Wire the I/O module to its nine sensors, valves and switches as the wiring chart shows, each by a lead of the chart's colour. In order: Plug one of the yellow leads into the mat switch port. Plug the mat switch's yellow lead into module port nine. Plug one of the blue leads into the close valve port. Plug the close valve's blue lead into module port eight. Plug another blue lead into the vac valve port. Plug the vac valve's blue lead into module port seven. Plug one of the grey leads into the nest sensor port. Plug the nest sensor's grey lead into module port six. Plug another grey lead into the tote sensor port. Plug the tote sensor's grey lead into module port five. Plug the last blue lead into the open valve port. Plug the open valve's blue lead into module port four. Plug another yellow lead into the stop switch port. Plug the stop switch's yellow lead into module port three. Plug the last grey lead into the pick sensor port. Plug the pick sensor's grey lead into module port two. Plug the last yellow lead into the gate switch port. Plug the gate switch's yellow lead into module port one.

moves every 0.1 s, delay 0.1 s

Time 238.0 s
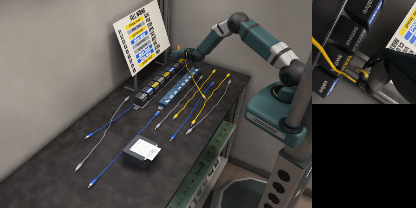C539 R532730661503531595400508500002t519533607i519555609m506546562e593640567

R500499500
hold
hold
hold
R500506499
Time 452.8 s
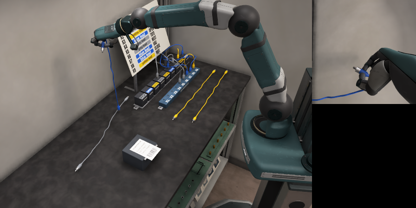C539 R442642518471581550404475486002t518533607i519555609m506545563e567594467

hold
hold
hold
Rt501505496i497489493
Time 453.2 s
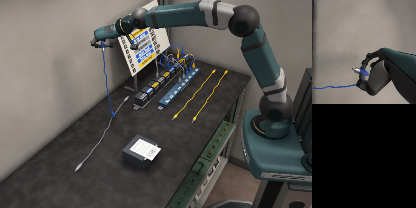C539 R442642518471581550404475486002t517533607i524555609m506545563e567594467

hold
hold
R502476501
R505454501500500499500
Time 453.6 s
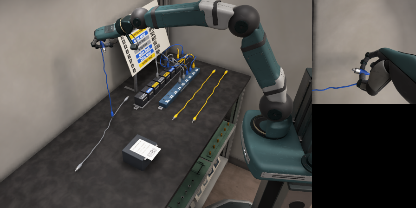C539 R442641518471581550404475486002t517533607i525554609m506545563e567594467

R510454502500501499500t503506495i496489493
R514470503499502499500i496490493
R518486505499502498500
R524495506499502497500t501505496i502490494
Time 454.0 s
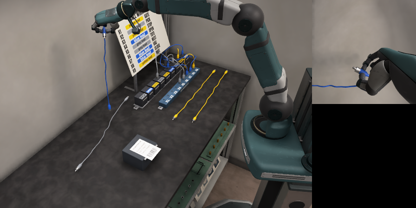C539 R447625519473582550404476488002t520533607i518555609m506545563e571592466

R530499507499503497500
R534500508498504497500t499506496i502489494
R539500510498505496500i501488493
R543500511498505495500t499508495i500486491
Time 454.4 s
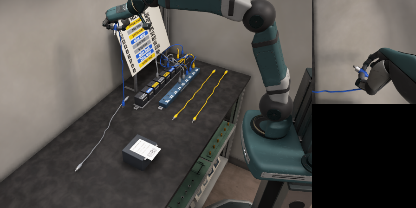C539 R460625522479584550402480493002t520533607i522555610m506545563e581588464

R549499513498506495500t500510494i500485490
R554499514497507495500t500511493i502484489
R559499515496508494500t500513492i503483488
R562500516496509493500t501515490i504481486
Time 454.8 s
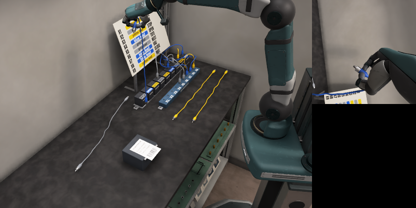C539 R482625527489587548401486503002t520533607i519555609m506545563e594584459

R564500517496510494500
R566499518496512494500
R567499518495513494500t500514491i504482487
R566499518495513494500
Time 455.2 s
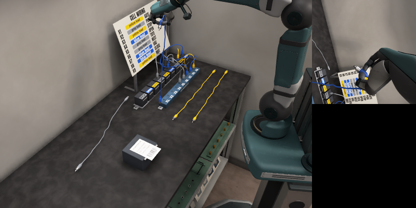C539 R509625533503590544402495518002t520533607i519555609m506545563e606583452

R563499519495513494500
R560499518495513494500
R556499517495513495500
R552500516496512496500
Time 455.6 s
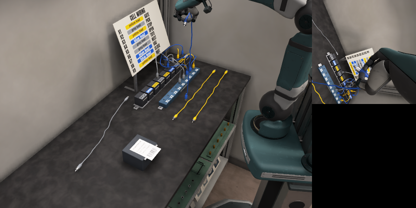C539 R535625539517592535407504536002t520533607i519555609m506545563e611583446

R547500514496511496500
R543499513496510497500
R537499512497509498500
R533499510498508498500
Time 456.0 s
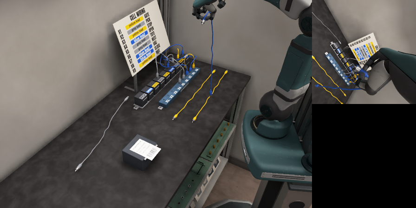C539 R553625543526593526414510550002t520533607i519555609m506545563e611584443

R527499509498507498500
R521499507498505499500
R513500505499503499500t499513492i504483488
Rt499508494i503486491m500500499
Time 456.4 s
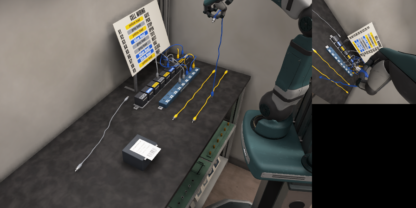C539 R563625546530593521419513557002t520533607i519555609m506545563e611584442

Rt498504496i502489493
hold
hold
Ri499489493
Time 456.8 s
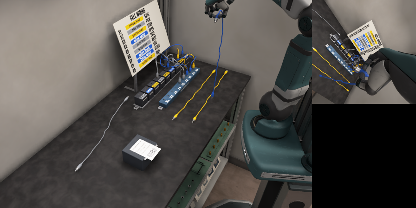C539 R564625546530593521419513558002t518533607i522555609m506545562e611584442

hold
hold
R503500501500501500500
R504503504
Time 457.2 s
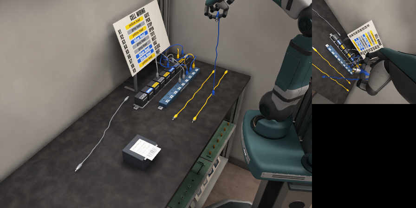C539 R564625546530593521419513558002t517533607i525554609m506545562e611584442

R494520515502498499500t502505496m500500501
R481538526505494499500
R474547533507492499500t502506495i496489493
R473548533508492499500t503508494i497487492
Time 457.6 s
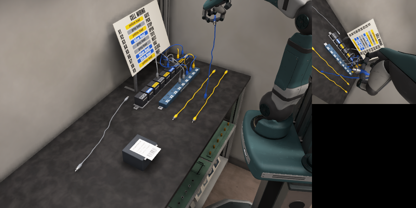C539 R559635554530592526417512554002t517533607i525554609m506545563e607583450

R473547531508493500500t503510493i498486490
R472548530508493500500t503512492i501484489
R469548528509491499500t501513491i504483488
R465549524510490499500t500515491i504481487
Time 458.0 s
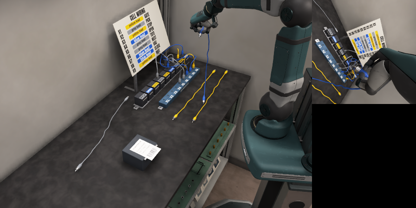C539 R548656568528588539412507546002t520533607i519555609m506545563e600584464

R461547516511488499500
R457547509512487499500
R454546503513486500500i504482487
R452544498514485500500
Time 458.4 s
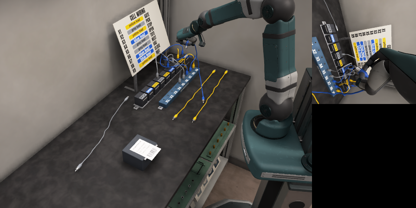C539 R532676576521580556405503531002t520533607i519555609m506545563e590589477

R451543495514485499500
R450543495514485499500
R449544496514486500500
R450544496514487501500
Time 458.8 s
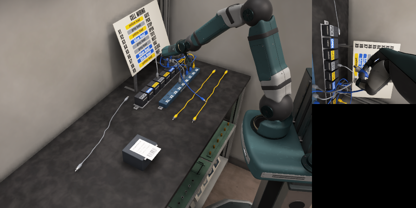C539 R511694576508567574400501510002t520533607i519555609m506545563e576598488

R452543496514488501500
R454542496513489500500
R461540498511491500500
R468538501509494501500
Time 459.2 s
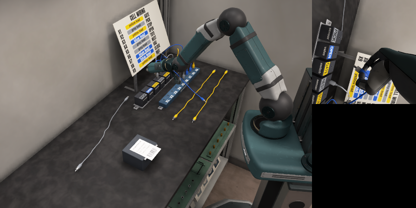C539 R492711575495552585400500494002t520533607i519555609m506545563e560613497

R477534504506496501500
R484530506
R490527508
R494524508501500501500
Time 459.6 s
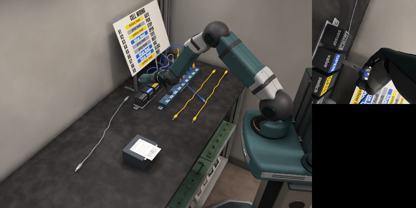C539 R483725578491546588401500489002t520533607i519555609m506545563e553626503

R497515505t499513491i504483488
Rt499511493i503485490
R500500499t498507495i502488492m500500499
Rt498504496i502489493
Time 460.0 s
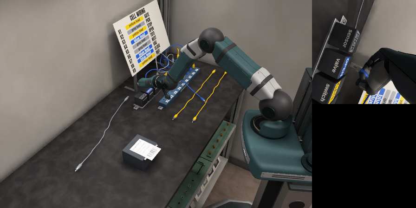C539 R482730580491545589401500490002t519533607i519555609m506545563e551630504

hold
hold
hold
hold
